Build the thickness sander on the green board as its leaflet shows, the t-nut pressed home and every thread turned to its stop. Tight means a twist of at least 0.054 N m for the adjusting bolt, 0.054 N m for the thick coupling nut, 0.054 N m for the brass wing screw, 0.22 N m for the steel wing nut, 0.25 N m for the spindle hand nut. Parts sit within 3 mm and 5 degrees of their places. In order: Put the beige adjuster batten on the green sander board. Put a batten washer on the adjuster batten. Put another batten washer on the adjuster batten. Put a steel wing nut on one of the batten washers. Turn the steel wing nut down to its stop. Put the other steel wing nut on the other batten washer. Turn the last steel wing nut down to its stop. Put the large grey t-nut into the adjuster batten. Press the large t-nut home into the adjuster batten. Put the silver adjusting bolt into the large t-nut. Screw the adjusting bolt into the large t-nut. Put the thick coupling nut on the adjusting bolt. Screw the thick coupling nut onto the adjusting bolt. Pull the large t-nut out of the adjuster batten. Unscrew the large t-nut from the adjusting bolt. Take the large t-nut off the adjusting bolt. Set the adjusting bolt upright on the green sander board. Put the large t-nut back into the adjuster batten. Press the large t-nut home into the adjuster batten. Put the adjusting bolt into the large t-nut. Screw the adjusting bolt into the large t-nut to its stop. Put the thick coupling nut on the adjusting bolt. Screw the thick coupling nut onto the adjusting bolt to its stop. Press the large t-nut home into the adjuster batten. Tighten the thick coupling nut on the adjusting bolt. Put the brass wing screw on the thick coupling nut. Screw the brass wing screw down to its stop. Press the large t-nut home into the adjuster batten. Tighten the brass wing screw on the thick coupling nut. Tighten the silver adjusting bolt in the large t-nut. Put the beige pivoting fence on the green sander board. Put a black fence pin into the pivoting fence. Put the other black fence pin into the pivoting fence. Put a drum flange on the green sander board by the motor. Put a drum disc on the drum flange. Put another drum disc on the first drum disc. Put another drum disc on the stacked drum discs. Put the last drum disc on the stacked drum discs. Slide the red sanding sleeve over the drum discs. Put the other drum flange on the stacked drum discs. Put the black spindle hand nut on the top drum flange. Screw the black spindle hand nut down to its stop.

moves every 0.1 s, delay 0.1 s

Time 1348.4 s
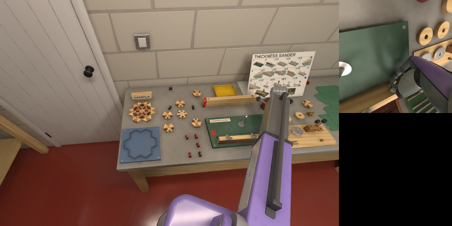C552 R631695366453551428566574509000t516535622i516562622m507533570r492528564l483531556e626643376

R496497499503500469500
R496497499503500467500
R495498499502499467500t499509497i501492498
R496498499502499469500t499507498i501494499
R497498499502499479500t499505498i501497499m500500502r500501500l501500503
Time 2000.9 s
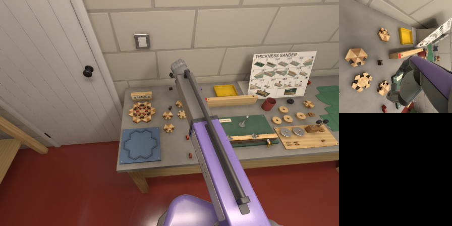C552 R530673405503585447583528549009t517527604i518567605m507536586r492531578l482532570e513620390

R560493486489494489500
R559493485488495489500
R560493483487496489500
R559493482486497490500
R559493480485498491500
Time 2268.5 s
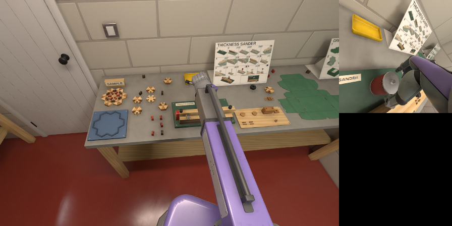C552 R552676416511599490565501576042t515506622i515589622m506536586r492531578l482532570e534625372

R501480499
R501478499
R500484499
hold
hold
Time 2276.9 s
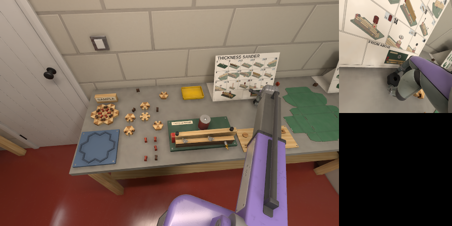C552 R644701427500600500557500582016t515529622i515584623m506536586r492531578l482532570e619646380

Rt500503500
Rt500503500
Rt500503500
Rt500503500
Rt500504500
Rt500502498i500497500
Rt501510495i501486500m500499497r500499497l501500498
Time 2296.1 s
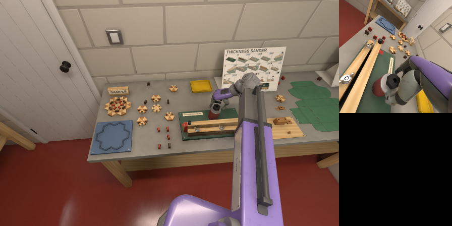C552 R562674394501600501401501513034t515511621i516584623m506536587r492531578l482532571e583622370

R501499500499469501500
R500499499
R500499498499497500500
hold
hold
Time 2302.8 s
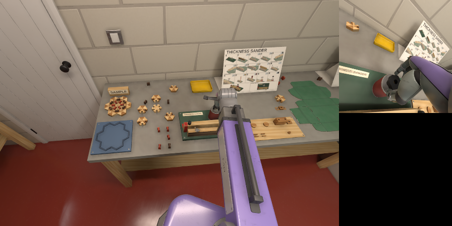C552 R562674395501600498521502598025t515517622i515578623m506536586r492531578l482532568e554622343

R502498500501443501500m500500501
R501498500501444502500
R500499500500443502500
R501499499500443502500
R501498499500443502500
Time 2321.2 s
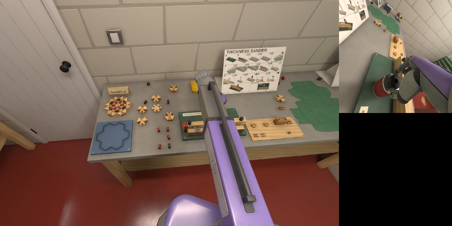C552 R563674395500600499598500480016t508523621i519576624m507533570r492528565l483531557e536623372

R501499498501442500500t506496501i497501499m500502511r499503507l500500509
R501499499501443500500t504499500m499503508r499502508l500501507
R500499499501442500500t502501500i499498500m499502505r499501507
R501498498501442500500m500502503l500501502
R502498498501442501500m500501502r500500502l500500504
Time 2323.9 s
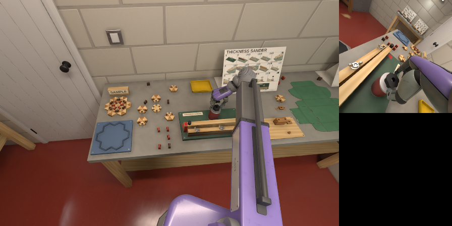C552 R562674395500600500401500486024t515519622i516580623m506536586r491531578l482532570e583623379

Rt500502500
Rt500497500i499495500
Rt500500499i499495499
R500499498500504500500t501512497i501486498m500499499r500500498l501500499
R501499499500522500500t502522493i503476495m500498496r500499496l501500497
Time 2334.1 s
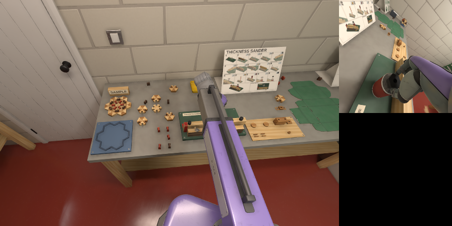C552 R563675395500600501597500476010t506526621i515571623m507533570r492528564l483531556e536624372

R500498503499510500500t511524491i505469491
R500498503
hold
hold
Rt506512497i502484497r500500499
Rt500499500i499500500r500500501l501500500
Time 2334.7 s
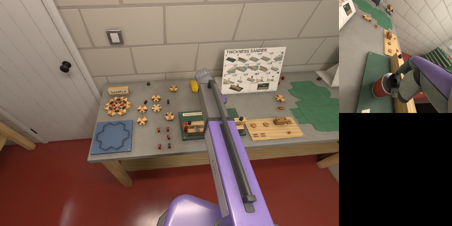C552 R563675395500600500590499456010t505527621i514571623m507533570r492528564l483531556e537624379

Ri500501500r499500500l500500499
R500498502500497500500r500500499l499500500
R500499500500480500500t500499500i500499500r500500499l500500501
R500499499500460501500t500498500i500499500l500500501
R501499498500448501500t501495500i500503500m500500501r500500501
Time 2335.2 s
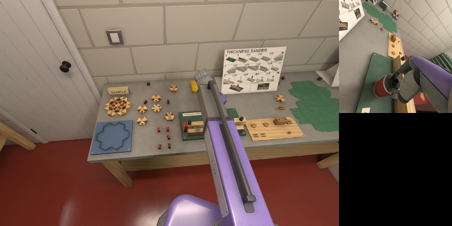C552 R563675396500600500596500472013t504525621i514574623m507533570r492528564l483531556e536623377

R501498498501446500500t506492501i501507500m500502505r500501505l500499505
R501499498501446500500t509493501m500501510r500501505l500500509
R501499498501445500500t510495501i500502500m500502512l500501510
R500499499501445500500t506499500i500498500m500501507r499502507
R501499499501445500500t502501500m500502504r499502506
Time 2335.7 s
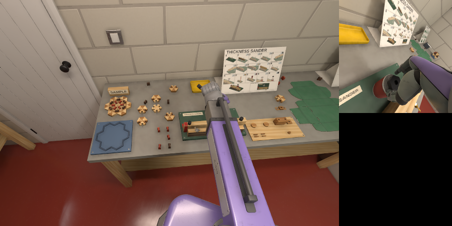C552 R563675396500600499579501561026t515516622i515580623m507534581r492529571l482531565e542623353

R501499498501446500500m500501503r499501506l500501502
R502499498501446501500t499501500m500501503r500501503l500501502
R501499499501446501500l500501502
R501499500501447501500m499501502l500500503
R502498500501452501500
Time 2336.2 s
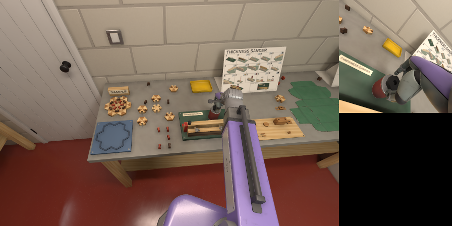C552 R562675396501600499499501600026t516515622i515578623m507536585r492531578l482532569e560623343

R502498500501459501500t499503500
R501499499501475502500t500502500m500500501
Rt500501500
R500499499500498501500
hold
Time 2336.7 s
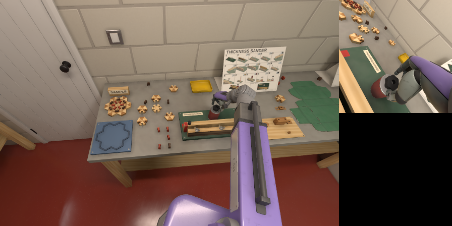C552 R562675396500600501453500588025t515517622i515578623m506536587r492532578l482532570e572623348

Rt500502500
hold
Rt500499500i500503500
R501500499i500500499
Ri500496500
Ri500492500
R500499499500501500500i500490500
Ri500493500
Ri500493499
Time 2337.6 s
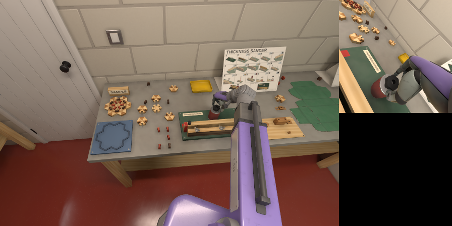C552 R562675396500600500453500589023t515516622i515572623m506536587r492532578l482532570e572623348

R501499499t500507499i500492499m500500499r500499499l501500500
R501499499500501500500t500501500i500499500m501500500r499500500
R501499499500510500500t500502500
R501499499500520500500t501512498i502490498m500499498r500499498l501500499
R500499499500524500500t502523494i503479494m500498496r501499496l501499497
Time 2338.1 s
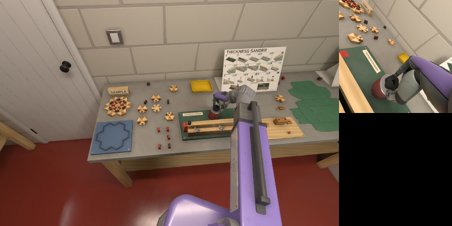C552 R563675396500600500458500591020t515517622i515567623m507536587r491531578l482532570e571623348

R500499499500522500500t503528492i504474492m500498496l502499496
R500499499500514500500t505527492m500498496r500499496l502499496
Rt506528492i504474492m500498496r500499496l502500496
Rt507528492m500499496r500499496l501499496
Rm500499496r500499496l501499496
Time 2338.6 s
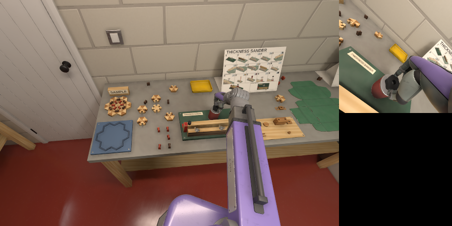C552 R563675396500600500486500599014t512519622i516564623m507533581r492530574l483531565e565623344

Rt508528491m500499496r500499496l501500496
R500499499500508500500i504475492m500499496r500499496
R500499499500522500500m500499496r500499496
R500498499501527500500t508528491m500499496r500499496l500500498
R500498499501518500500
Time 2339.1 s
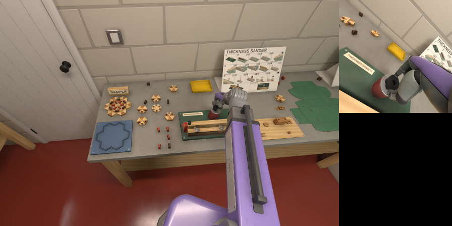C552 R563675396500600499498501600014t512519622i515564623m507532575r492528568l484530559e562623344

Rt509528491m500500497r500500497l500501499
hold
hold
R499499500500509500500t510528491m500501499r500501498
R499499500500515500500
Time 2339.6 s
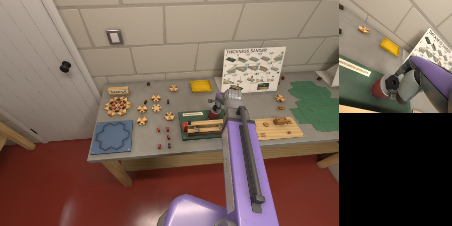C552 R563675396500600500513500599013t512519622i516564623m507532571r492528566l483531557e559623343

R499498499500513500500
hold
Rt512528491r499500498
hold
hold
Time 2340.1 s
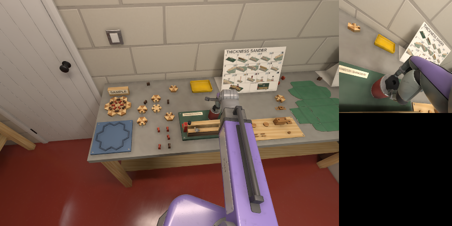C552 R563675396500600500527500596014t511519622i516564623m507533570r492529565l483531557e556623343

R498499500500516500500
R498499500500529500500
R498498500501525500500t513528491
hold
Rt516529491
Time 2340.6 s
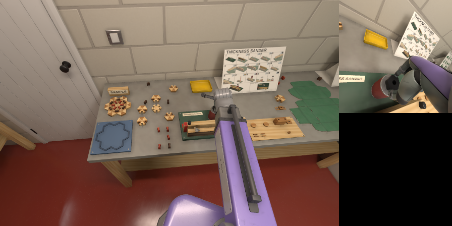C552 R563675396500600500551500586014t510520622i516564623m507533570r492529565l483531557e550623345

hold
hold
R498499500500509500500t517529490i503475492
R498499500500516500500
R498498500500513500500t518529490i504476493
hold
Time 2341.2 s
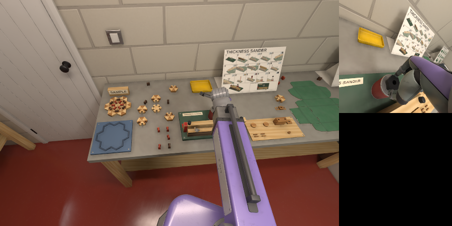C552 R563675396500600500560500580014t511520622i515565623m507533570r492529565l483531557e548623346

hold
R498498500500509500500
R498499500500516500500
R498498501500514500500
hold
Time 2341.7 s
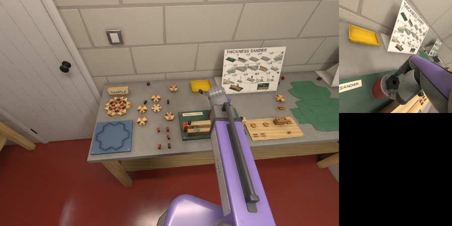C552 R563675395501600500570500571014t511520622i516565623m507533570r492529564l483531557e545623348

hold
hold
R498499500500499501500t510515497i501487497r500500499
R498499500500496501500t499500500i500499500r500500499l501500500
R498499500501496500500t500499500i500501500r499500500l499500500
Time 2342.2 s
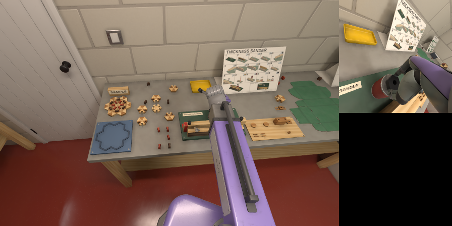C552 R563675395500600500572500569015t511520622i516566623m507533570r492529565l483531557e545623349

R499499500501497500500t500499500r499500500l500500501
Rt501499500r500500499l500500501
Rt501499500i500501500r501500500l501500500
Rt501495500i500504500m500500501l501500501
Rt503494500i500512500m500502505r500500503l500500506
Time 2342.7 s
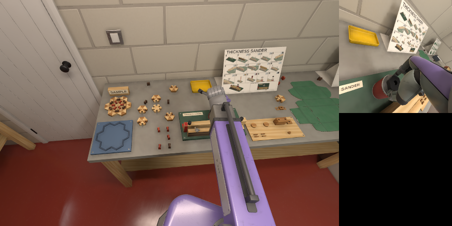C552 R563675396500600500569500572018t511517622i516568623m507533570r492529565l483531557e545623348

Rt503496500i500512500m500501510r499502509l500500509
Rt503500500i500507500m500500509l500499508
Rt501502500m499502509r499501506l500501507
Rt501503500i499500500m499503507r500501503
Rr500501503l500502504
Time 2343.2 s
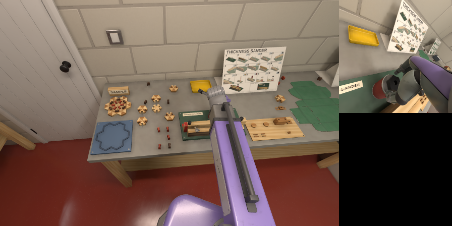C552 R563675396500600500569500572028t514514622i516579623m506534582r491530575l482531567e545623348

Rr500501502
Rm500500502
Rm500500501l500500502
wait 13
R501499497499489500500
R501499494499479500500
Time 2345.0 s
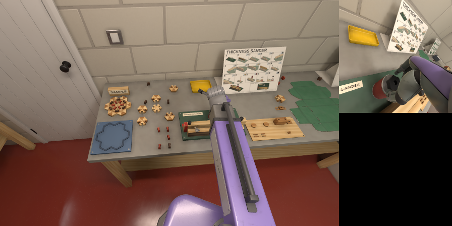C552 R563675396500600500569500573027t515516622i515580623m506536587r491532578l482532570e545623348

R501499495500482501500
hold
R501500499
hold
hold
hold
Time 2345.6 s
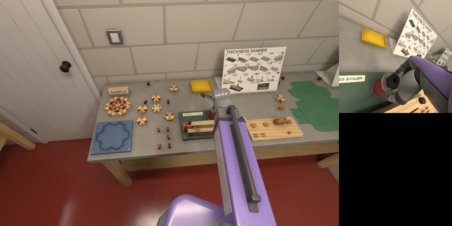C552 R563675394500600500553500585027t515516622i515580623m506536587r491532578l482532570e550623344

hold
Ri500504500
Rt500504500i500501500
Rt500507500i500496500
Rt500510500i500492500
R501499499500501500500t500508500i500493500
Rt500502500i500494500
Rt500492500i500493500
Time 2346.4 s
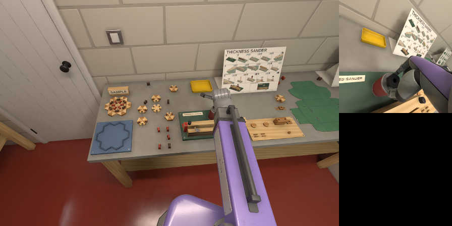C552 R563675394500600500554500584017t515523622i515574623m506536587r491532578l482532570e550623344

Rt500499500
Rt501514496i502484497m500499498r500499498l501500499
R500499499t503530490i504471492m500498496r500499496l501499497
Rt504536485i506463486m500498496l502499496
Rt504534486m500498496r500499496l502499496
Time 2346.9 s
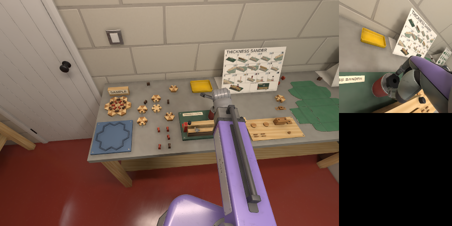C552 R563675394500600500554500584013t515524622i515569623m506535584r492531576l482531568e549623344

Ri507463486m501498496r500499496l502500496
R500499499500503500500m501499496r500499496l501499496
R500499499500509500500t504534485m500499496r500499496l501499496
R500498498500511500500m500499496r500499496l501500496
Rm500499496r500499496
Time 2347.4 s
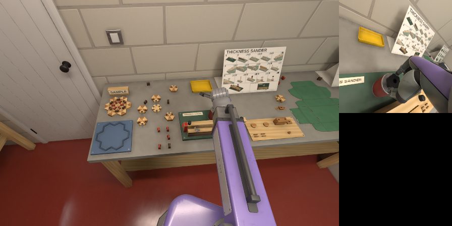C552 R563675394500600500560500580012t513524622i515569623m507533578r492529571l484530561e548623345

Rt508534486m500499496r500499496
Rm500499496r500499496l500500498
hold
R501499498500502500500t509534485m500500497r500500496l500501499
R501499498500507500500
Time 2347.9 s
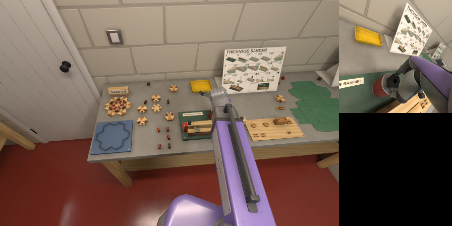C552 R563675394500600500563500578011t512524622i515569623m507532573r492528566l483530557e547623345

R501498498500512500500
R501498498500511500500m500500498r500501498
hold
Rt513535485
hold
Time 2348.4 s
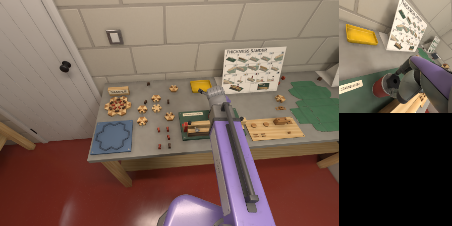C552 R563675394500600500572500570011t510524621i516568623m507532570r492529564l483531557e545623347

hold
R501499497500508500500
R501499497500513500500t514535485i505464487
R501498497500512500500
Rt516535485
hold
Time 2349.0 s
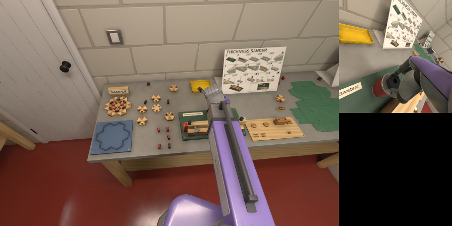C552 R563675394500600500579500561010t509525621i518569623m507532570r492529564l483531557e543623349

R501499498t518535484
hold
R501499498499505500500
R501499498499511500500
R501498498500513500500t519535484i504464486
R501498498500509500500
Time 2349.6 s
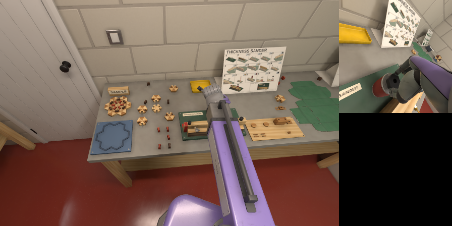C552 R563675394500600500583500556011t510524621i518569623m507532570r492529564l483531557e542623350

hold
Rt519536483i505465487
hold
Rt514529489i503473492
R501499498500499500500t506510498i500491498r500500499
R501499498500496500500t499500500i499500500r500499500l501500500
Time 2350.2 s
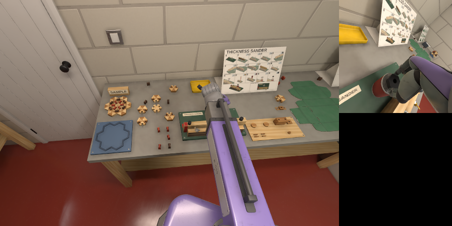C552 R563675394500600500586500551011t511524622i517569623m507532570r492529564l483531557e541623352

R501499498500495500500t500499500i499500500r499500500l499500500
R501499498500496500500t500499500i499500500r500500499l499500500
R501499499500498500500t500499500r500501500l500500501
R501499499500499500500t500497500i500502500l501500500
Rt502494500i500506500m500500504r500500503l501500504
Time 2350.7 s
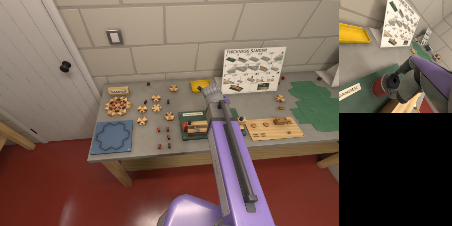C552 R563675394500600500582500557015t510522622i516572623m507532570r492529564l482531557e542623350

Rt503492500i499511499m500501507r499501505l500500504
R500499499t503495500i499508500m500502509r499501506l500500509
Rt503498500i499503500m499503509l500500505
Ri500499500m499503509r500501503l500501507
Rm500501503r500501503l500501506
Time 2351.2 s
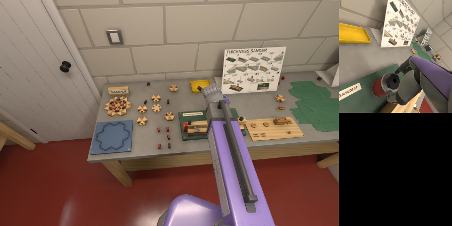C552 R563675394500600500582500557028t513515622i515582623m507534579r492530572l482531564e542623350

Ri500499500m500501503r500501503l500501506
Rm500501503r500501503l500501502
Rr500500502l500501502
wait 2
R501493499t501495500i500505499
R501487499t501491500i500509499
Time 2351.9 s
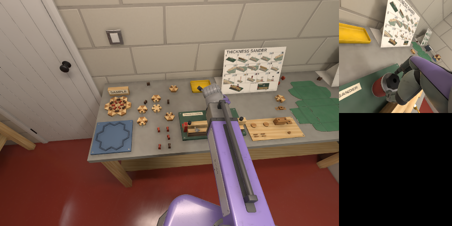C552 R563675394500600500582500557028t515515622i515580623m506536586r492532578l482532570e542623350

R501479499t500489500i500511499
R501474498t500489500i500510499
R501470493t500493500
R502467487
R503466477
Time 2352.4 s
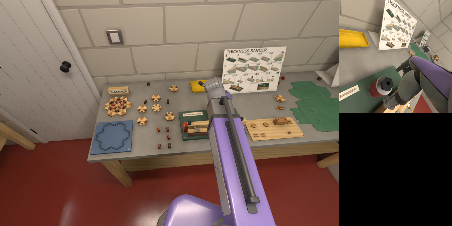C552 R563665393500600500582500557049t515501622i515593621m506536586r492532578l482532570e542615349

R504467469
R504471468
R504477474
R503487484
hold
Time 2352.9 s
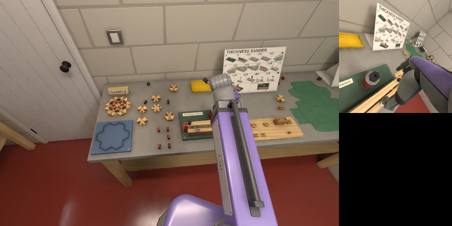C552 R564650381500600500582500557050t515500622i515594621m506536586r492532578l482532570e543603337

hold
hold
hold
hold
hold
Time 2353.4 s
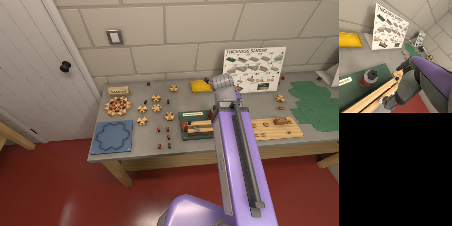C552 R564649379500600500582500557050t515500622i515594621m506536586r492532578l482532570e543602336

hold
hold
hold
hold
hold
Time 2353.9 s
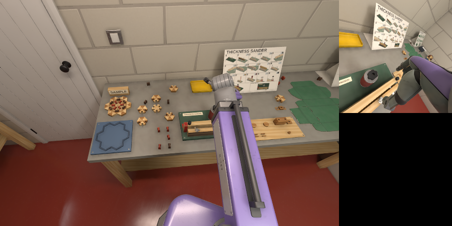C552 R564649379500600500582500557050t515500622i515594621m506536586r492532578l482532570e543602336

done
